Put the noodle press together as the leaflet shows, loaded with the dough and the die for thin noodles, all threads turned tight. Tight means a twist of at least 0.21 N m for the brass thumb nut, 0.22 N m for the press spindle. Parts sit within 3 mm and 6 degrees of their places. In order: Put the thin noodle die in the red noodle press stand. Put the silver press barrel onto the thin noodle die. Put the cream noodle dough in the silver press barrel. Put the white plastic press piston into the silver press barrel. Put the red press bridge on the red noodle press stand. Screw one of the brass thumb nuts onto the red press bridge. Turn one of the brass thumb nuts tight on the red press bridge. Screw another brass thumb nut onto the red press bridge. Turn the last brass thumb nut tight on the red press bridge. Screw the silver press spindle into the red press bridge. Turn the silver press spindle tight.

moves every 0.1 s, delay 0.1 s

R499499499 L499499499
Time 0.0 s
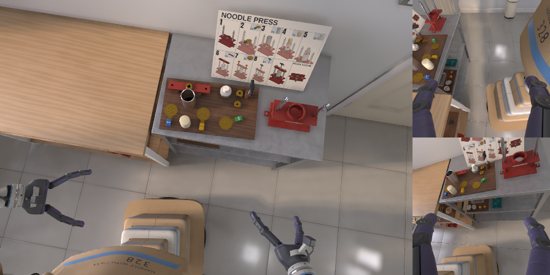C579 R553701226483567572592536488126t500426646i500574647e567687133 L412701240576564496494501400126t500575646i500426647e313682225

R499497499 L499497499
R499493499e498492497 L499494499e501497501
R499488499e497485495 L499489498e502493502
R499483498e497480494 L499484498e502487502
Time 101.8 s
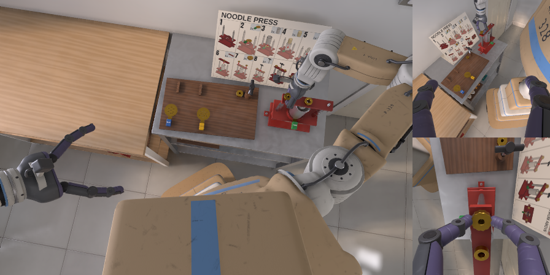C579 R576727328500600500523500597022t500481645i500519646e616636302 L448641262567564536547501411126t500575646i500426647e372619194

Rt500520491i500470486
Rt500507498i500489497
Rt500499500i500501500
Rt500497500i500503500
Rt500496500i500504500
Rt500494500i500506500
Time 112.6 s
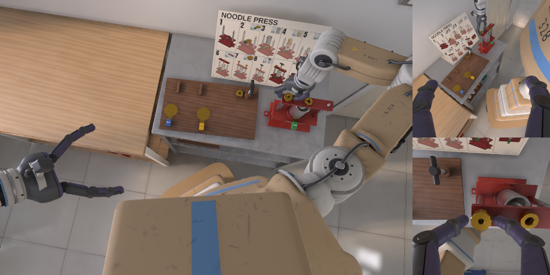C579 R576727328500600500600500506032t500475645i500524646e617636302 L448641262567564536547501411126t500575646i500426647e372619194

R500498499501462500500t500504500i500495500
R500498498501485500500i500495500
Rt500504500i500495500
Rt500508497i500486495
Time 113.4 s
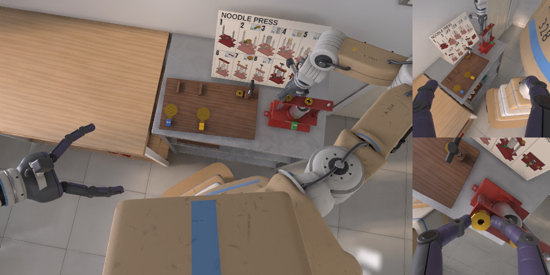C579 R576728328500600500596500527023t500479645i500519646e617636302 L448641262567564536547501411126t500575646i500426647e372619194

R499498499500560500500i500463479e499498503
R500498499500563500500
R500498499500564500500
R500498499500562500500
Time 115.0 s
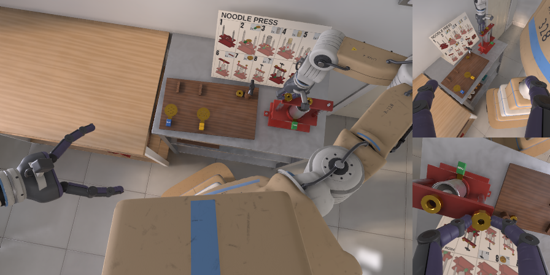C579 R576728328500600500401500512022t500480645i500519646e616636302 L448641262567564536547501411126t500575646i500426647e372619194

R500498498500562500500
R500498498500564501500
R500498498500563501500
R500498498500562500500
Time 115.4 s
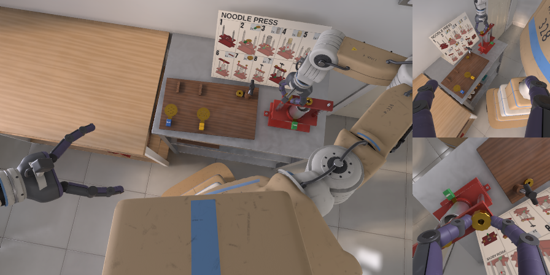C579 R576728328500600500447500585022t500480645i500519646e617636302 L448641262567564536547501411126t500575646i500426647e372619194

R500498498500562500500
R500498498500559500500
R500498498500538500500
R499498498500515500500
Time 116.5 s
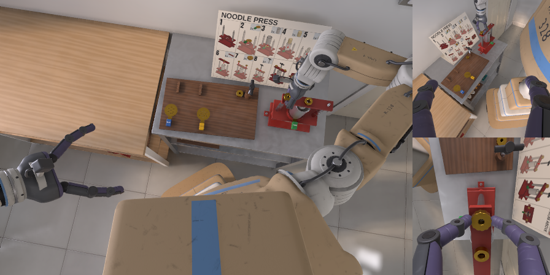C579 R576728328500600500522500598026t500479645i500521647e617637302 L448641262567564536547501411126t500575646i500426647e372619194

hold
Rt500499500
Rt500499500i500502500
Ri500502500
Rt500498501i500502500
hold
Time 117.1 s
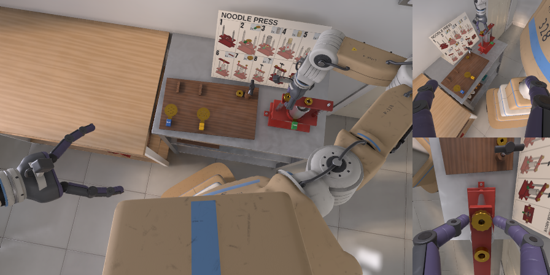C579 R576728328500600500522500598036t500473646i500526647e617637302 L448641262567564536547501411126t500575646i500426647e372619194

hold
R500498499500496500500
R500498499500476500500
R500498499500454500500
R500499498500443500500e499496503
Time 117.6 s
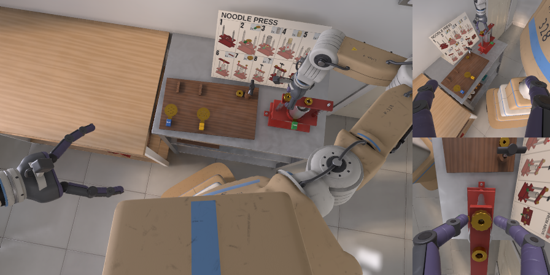C579 R576728328500600500501500600037t500473646i500527647e617637302 L448641262567564536547501411126t500575646i500426647e372619194

R500499498500440500500
R500498499501440500500
R500499498500439500500
R500498498500439500500
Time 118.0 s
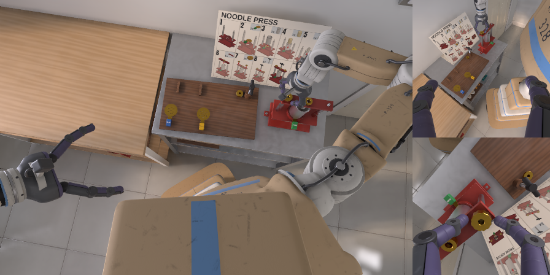C579 R576728328500600500425500566037t500473646i500527647e617636302 L448641262567564536547501411126t500575646i500426647e372619194

R500498498500440500500
R500498499500439500500
R499499499500439500500
R499499499501439500500
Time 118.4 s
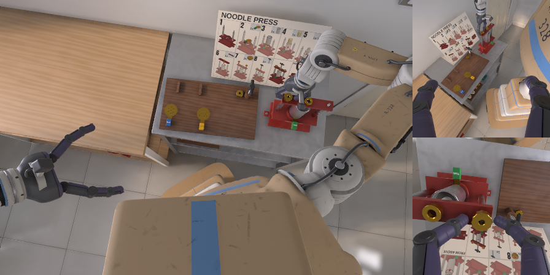C579 R576728328500600500401500487037t500473646i500527647e616636302 L448641262567564536547501411126t500575646i500426647e372619194

R500499498501439500500
R500498498500441499500
R500498498500440499500
R500498499500439500500
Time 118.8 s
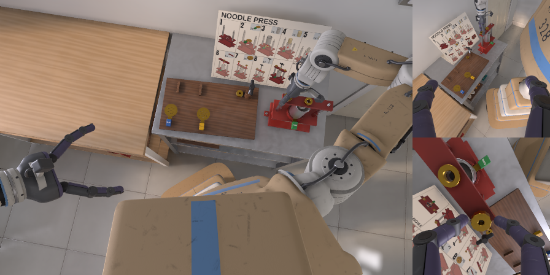C579 R576728328500600500446500416037t500473646i500527647e616636302 L448641262567564536547501411126t500575646i500426647e372619194

R500499499501440500500
R500499499501439500500
R500498498500440500500
R500498499500441500500e498498503
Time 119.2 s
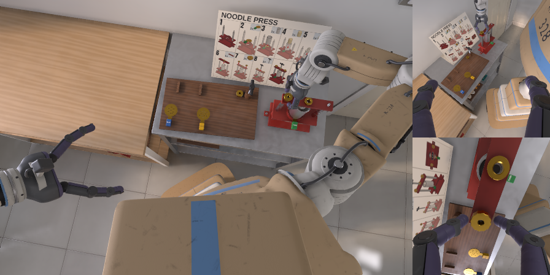C579 R576728328500600500529500404037t500473646i500527647e617636302 L448641262567564536547501411126t500575646i500426647e372619194

R499498499500440500500
R499498499501440500500
R500499498500440500500
R500499498500439500500
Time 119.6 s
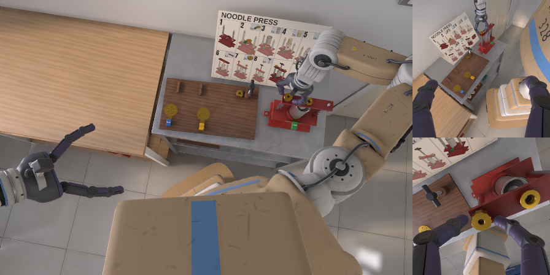C579 R576728328500600500591500458037t500473646i500527647e616636302 L448641262567564536547501411126t500575646i500426647e372619194

R500498498500439500500t500505500i500495500
R500498499501439500500
R500499499500443500500t500505500i500495500
R500499498500463500500t500505500i500495500
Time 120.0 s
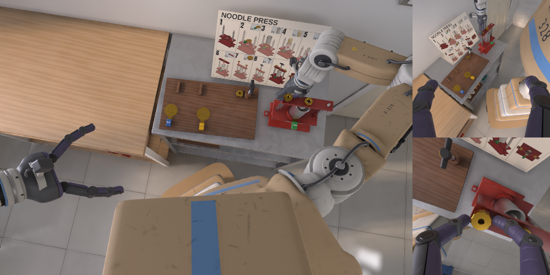C579 R576728328500600500591500542029t500477646i500523647e616636302 L448641262567564536547501411126t500575646i500426647e372619194

Rt500501500i500495500
R500498499t500505498i500492497
R500498499500500500500t500516493i500477490
Rt500526488i500465481
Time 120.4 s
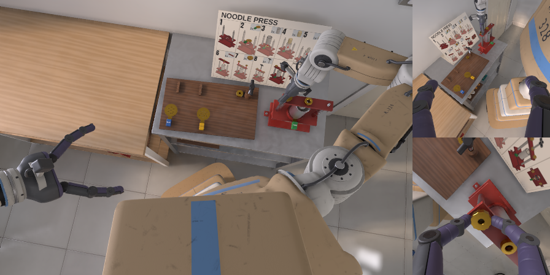C579 R576728328500600500579500561024t500479646i500520646e616636302 L448641262567564536547501411126t500575646i500426647e372619194

R499498499500504500500t500528487i500462479
R499498499500525500500
R500498499501547500500
R500498499501560500500e500497502
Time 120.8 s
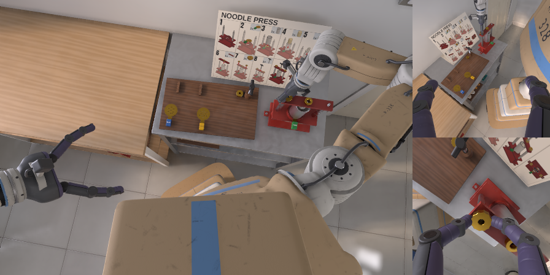C579 R576728328500600500595500531022t500480645i500519646e616636302 L448641262567564536547501411126t500575646i500426647e372619194

R500498499500562500500
R500498499500563500500
R500498499500562500500
R500498499500563500500
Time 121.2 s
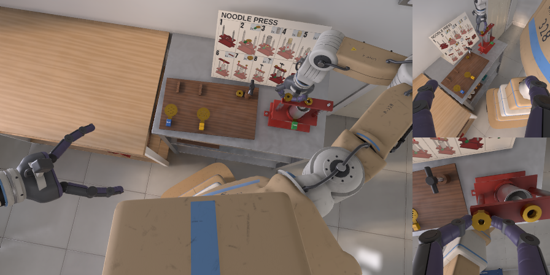C579 R576728328500600500584500446022t500480645i500519646e616636302 L448641262567564536547501412126t500575646i500426647e372619194

R501498499500562500500
R501498498500563500500
R501498498500562500500
R501498498500563500500
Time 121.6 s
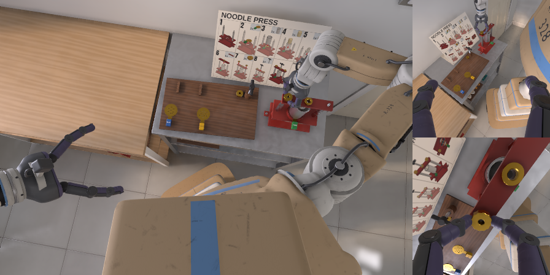C579 R576728328500600500512500401022t500480645i500519646e617636302 L448641262567564536547501411126t500575646i500426647e372619194

R501498498500563500500
R501498498500563500500
R501498498500563500500
R500498498499562500500
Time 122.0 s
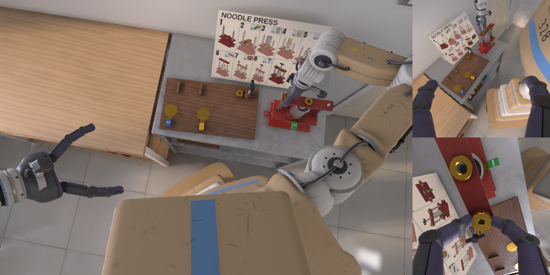C579 R576728328500600501430500429022t500481645i500519646e617636302 L448641262567564536547501411126t500575646i500426647e372619194

R500498498499562500500
R500498498500562500500e499499502
R500498498500563500500
R500498498500562500500
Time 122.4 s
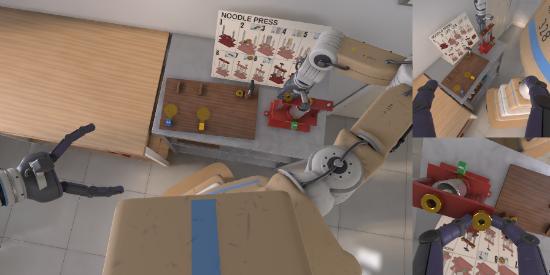C579 R576728328500600500400500509022t500481645i500519646e616636302 L448641262567564536547501411126t500575646i500426647e372619194

R500498498500563500500
R500498498500563500500
R500498498500559500500
R500498498500538500500
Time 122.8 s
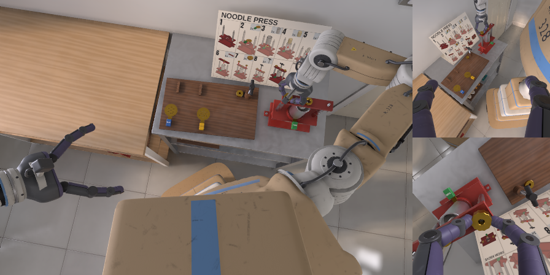C579 R576728328500600500443500582022t500481645i500520646e616637302 L448641262567564536547501412126t500575646i500426647e372619194

hold
hold
hold
R499498498500513500500
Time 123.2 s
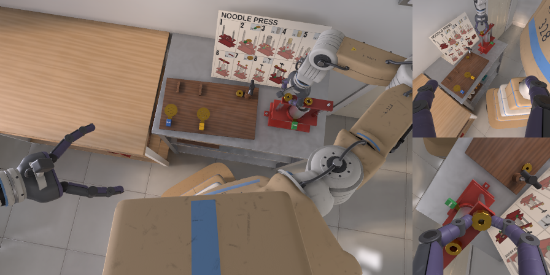C579 R576728328500600500453500588022t500481645i500520646e616637302 L448641262567564536547501411126t500575646i500426647e372619194

R499498498500523500500
R500498498500518500500
R500498498501508500500
hold
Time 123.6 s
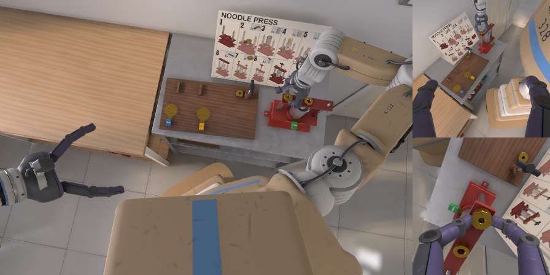C579 R577728328500600500474500596022t500481645i500520646e617637302 L449641262567565536546501411126t500575646i500426647e372619194

hold
Rt500520491i500470486
Rt500507498i500489497
Rt500499500i500501500
R497498498t500497500i500503500
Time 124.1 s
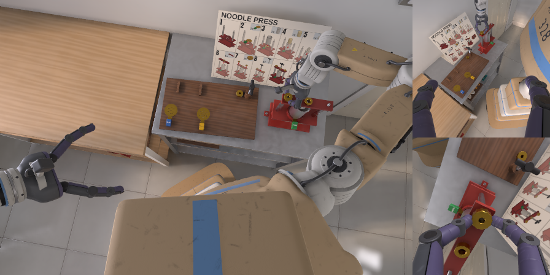C579 R576728328501600500474500597025t500480646i500521647e617637302 L448641262567564536547501412126t500575646i500426647e372619194

Rt500495500i500504500
Rt500494500i500505500
Rt500495500
hold
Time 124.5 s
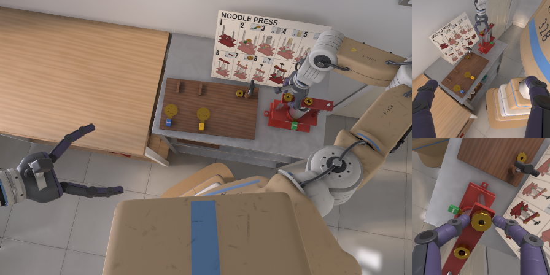C579 R576728328500600500474500597036t500473646i500526647e616637302 L448641262567564536547501412126t500575646i500426647e372619194

hold
hold
hold
R500489499
R498481500500497500500t500496500i500504500
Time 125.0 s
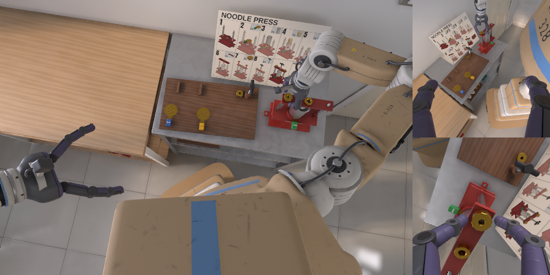C579 R576727328500600500474500597038t500472646i500527647e617636302 L448641262567564536547501411126t500575646i500426647e372619194

R489480505500482500500e492495510
R477485512500465500500i500503500
R469493518500453500500e473498526
R466502519499448500500e467497528
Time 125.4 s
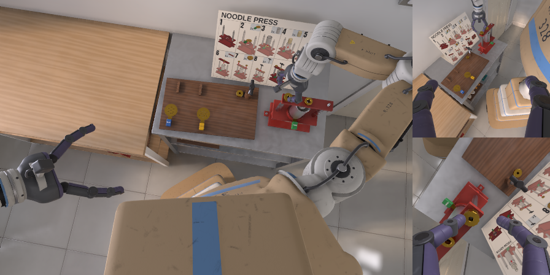C579 R568721332500600500436500577046t500468646i500531647e611635307 L448641262567564536547501412126t500575646i500426647e372619194

R466505521500446499500e463493528
R466508520501444500500
R467512519501443500500
R470518517501444500500
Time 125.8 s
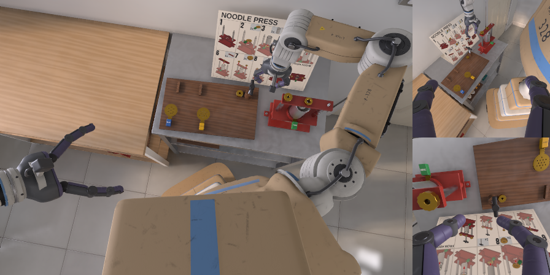C579 R554725341500600499400500509046t500468646i500531647e596634317 L448641262567564536547501412126t500575646i500426647e372619194

R474523515501444500500
R478528513501444500500
R481533510501444500500
R484536508501444501500
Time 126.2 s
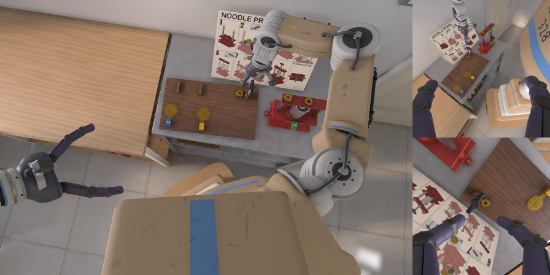C579 R544737347501600499424500435046t500468646i500531647e582639322 L448641262567564536547501412126t500575646i500426647e372619194

R488537506501445501500
R491538505501446500500
R493539503501457500500
R494535502501472501500
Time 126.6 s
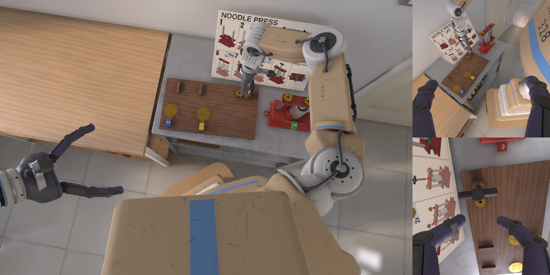C579 R540753350501600499486499401046t500468646i500531647e571647323 L448641262567564536547501412126t500575646i500426647e372619194

R497523501501485501500
R500508500
hold
R501499498
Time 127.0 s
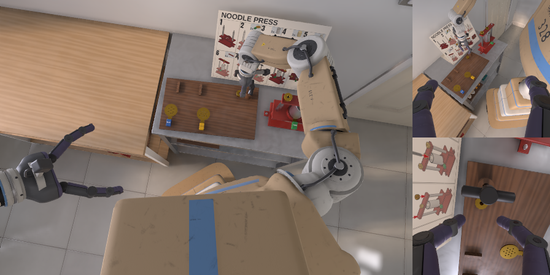C579 R539760351500600500499500400046t500468646i500531647e567651322 L448641262567564536547501411126t500575646i500426647e372619194

R501500498
R500504498e498509499 L500504499e500505501
R500512498e501522497 L500512499e500513502
R501518499e503532496 L501519498e500520502
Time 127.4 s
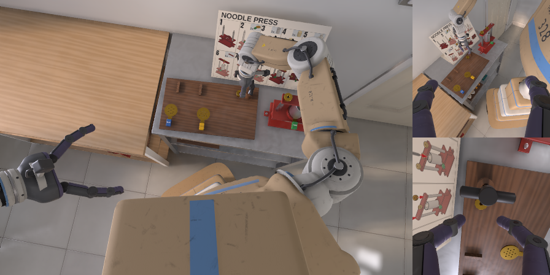C579 R538762351500600500499500400046t500468646i500531647e568655322 L448643262567564536547501412126t500575646i500426647e372621194

R501518499e503532496 L501518498e500521502
R501512499e502525496 L501513499e500515502
Re500516496 Le501507501
hold
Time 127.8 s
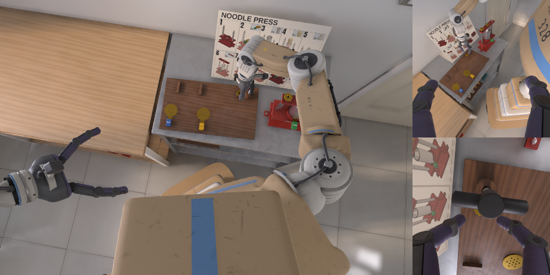C579 R539768351500600500499500400046t500468646i500531647e570665320 L448649262567564536547501411126t500575646i500426647e372627194

hold
R500499498
hold
R501503498
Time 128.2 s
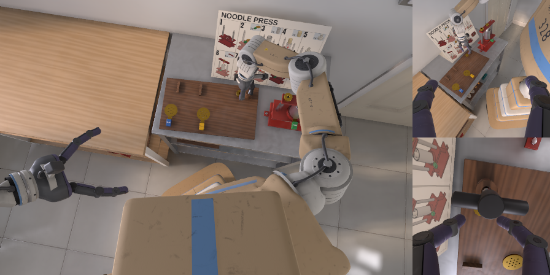C579 R539768351500600500499500400046t500468646i500531647e570665320 L448649262567564536547501411126t500575646i500426647e372627194

R501517498
R500528498
R500527499
R500519499
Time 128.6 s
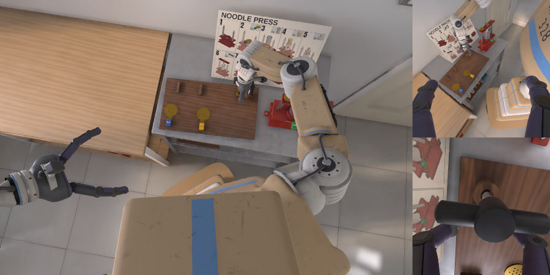C579 R539777351500600499499499400046t500468646i500531647e564671317 L448649262567564536547501412126t500575646i500426647e372627194

R500508498
R500501498
hold
Rt500504500i500495500
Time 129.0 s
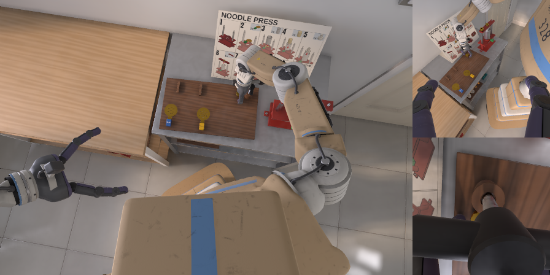C579 R539780350500600500499500400046t500468646i500531647e562673317 L448649262567564536547501411126t500575646i500426647e372627194

R501498499
Rt500504500i500495500
Rt500504500i500495500
Rt500504500i500495500
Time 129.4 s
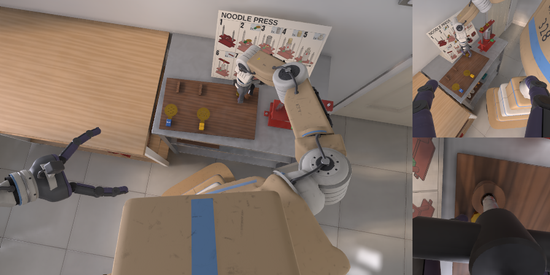C579 R539780351500600500499500400035t500473646i500525647e562673317 L448649262567564536547501411126t500575646i500426647e372627194

Rt500504500i500495500
Rt500504500i500495500
Rt500504500i500495500
Rt500501500i500499500
Rt500507498i500488496
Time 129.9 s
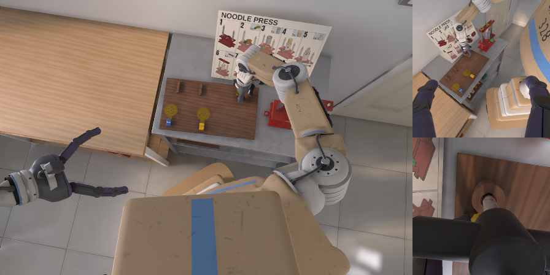C579 R539780351500600500499500400026t500478646i500521647e562673317 L448649262567564536547501411126t500575646i500426647e372627194

Rt500517493i500473488
Rt500526487i500461478
Rt500527487
Ri500462478
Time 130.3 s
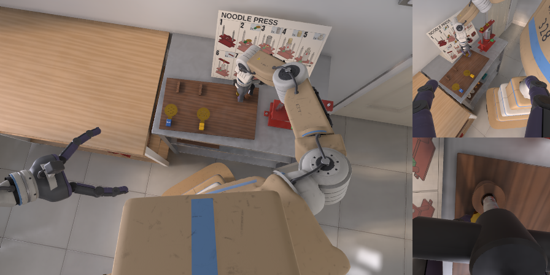C579 R539780351500600500499500400022t500480645i500519646e562673317 L448649262567564536547501411126t500575646i500426647e372627194

hold
hold
R501490498
R501480498
R500466499
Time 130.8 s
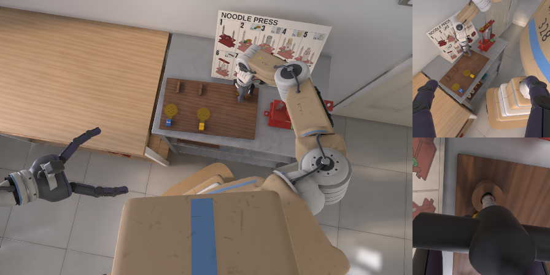C579 R539777350500600500499500400022t500480645i500519646e565671318 L448649262567564536547501411126t500575646i500426647e372627194

R500454499
R500446499
R501444498
R500442498
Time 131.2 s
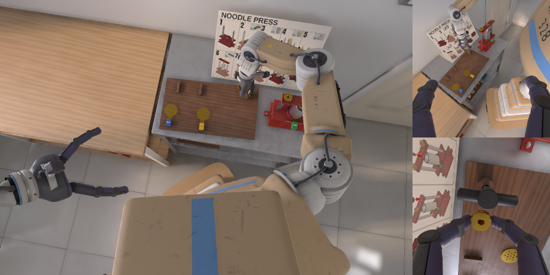C579 R539757351500600501499501400022t500480645i500519646e576660321 L448649262567564536546501411126t500575646i500426647e372627194

R500442498
R500442499e505465506
R499442499e501459506
R499442498499500499500e499456504
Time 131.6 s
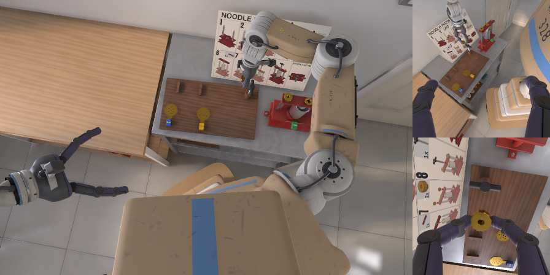C579 R538734351499600501499501400022t500480645i500519646e581646323 L448649262567564536546501411126t500575646i500426647e372627194

R500443498e498457501
R500446498e497458499
R501453498e498463497
R500471498
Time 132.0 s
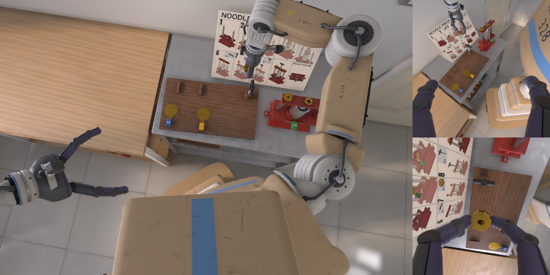C579 R539713350500600501499501400022t500480645i500519646e582629322 L448649262567564536546501411126t500575646i500426647e372627194

R500488499
R500497499
hold
hold
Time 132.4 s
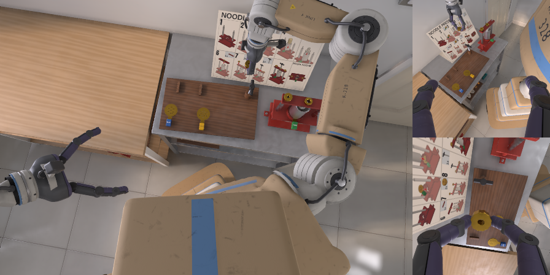C579 R539710350500600500499500400022t500480645i500519646e581627322 L448649262567564536547501411126t500575646i500426647e372627194

B500500491
B500500474
B500500456
B500500443
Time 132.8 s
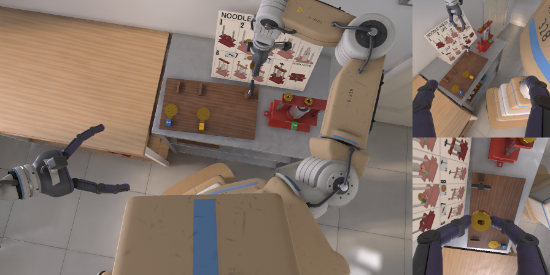C579 R547710348500600500492500400022t500480645i500519646e588627317 L451649265570564532541501409126t500575646i500426647e371627203

B500500436
B500500437
B500500447
B500500459
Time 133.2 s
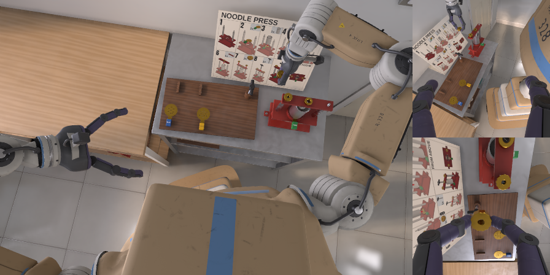C579 R570710339500600500475500403022t500480645i500519646e605627301 L462649274574564519524501403126t500575646i500426647e371627226

B500500479
hold
hold
hold
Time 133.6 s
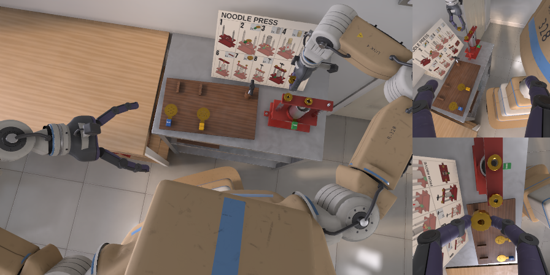C579 R575710336500600500472500404022t500480645i500519646e608627297 L464649275575564517521501402126t500575646i500426647e372627231

hold
hold
R512503494500480500500e505491495
R524507489500459500500e513488489
R531509486500450500500e519494486
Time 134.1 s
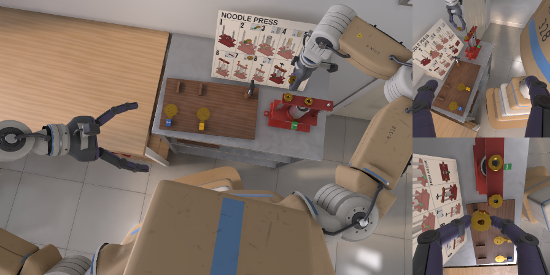C579 R578711335500600500490500400022t500480645i500519646e611624295 L464649276575564517521501402126t500575646i500426647e372627231

R531509486500450500500
R532510487500448500500
R530510487500449500500
R530510487500448500500
